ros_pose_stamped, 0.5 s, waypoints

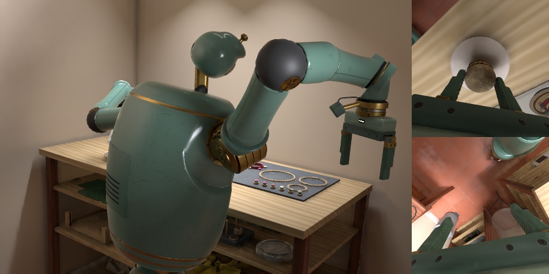R 324 -422 278, 0 0 -100, 0 100 0, 110. L 132 750 89, 0 0 -100, 41 91 -1, 57. Base. Camera -490 -1164 565, 46 86 -22, 88 -47 5
right_pose: {position: {x: 0.3237, y: -0.4221, z: 0.2780}, orientation: {x: -0.001, y: -1.000, z: -0.001, w: 0.000}}
right_gripper: {position: 0.1100}
left_pose: {position: {x: 0.1317, y: 0.7503, z: 0.0893}, orientation: {x: -0.210, y: -0.978, z: 0.003, w: 0.002}}
left_gripper: {position: 0.0567}
base: {forward: 0.0000, left: 0.0000, turn_left: 0.000}

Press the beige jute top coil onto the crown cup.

right_pose: {position: {x: 0.3240, y: -0.4224, z: 0.2781}, orientation: {x: 0.000, y: -1.000, z: 0.000, w: 0.001}}
left_pose: {position: {x: 0.1317, y: 0.7503, z: 0.0733}, orientation: {x: -0.206, y: -0.979, z: 0.003, w: 0.003}}
left_gripper: {position: 0.0468}
base: {forward: 0.0001, left: 0.0003, turn_left: 0.001}
